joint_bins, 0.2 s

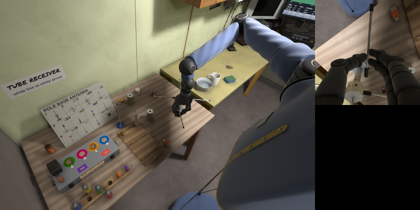R joints 84 55 -110 129 -72 -18 119, 520 -286 960, 0 0 -100, 73 68 0, 0, tips 0 -12 176, 15 11 178, -15 11 178. Torso joints 895. Base. Camera 269 427 1837, 35 -57 -74, -81 -58 6

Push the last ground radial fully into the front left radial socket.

128 134 129 128 126 128 147 0 128 128 128 128 128 128 128 128 128 128 128 128 128
